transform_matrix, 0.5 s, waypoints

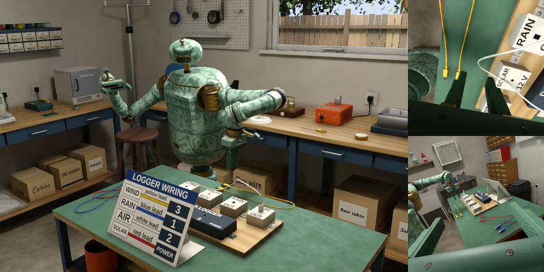R 404 -113 1243, 7 99 -9, 100 -7 -6, 110. L 223 602 1032, 5 -7 -100, 94 35 2, 32. Base. Camera 1064 1761 1603, -50 -81 -30, -85 53 -3
right matrix: 0.062 0.996 0.067 0.404 0.089 -0.072 0.993 -0.113 0.994 -0.056 -0.093 1.243; gripper: 0.110
left matrix: -0.351 0.935 0.047 0.223 0.933 0.354 -0.067 0.602 -0.080 0.020 -0.997 1.032; gripper: 0.032
base: 0.000 0.000 0.000

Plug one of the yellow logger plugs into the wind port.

right matrix: 0.062 0.996 0.068 0.404 0.089 -0.073 0.993 -0.113 0.994 -0.056 -0.093 1.243
left matrix: -0.316 0.928 0.195 0.175 0.780 0.372 -0.504 0.508 -0.540 -0.007 -0.841 0.954
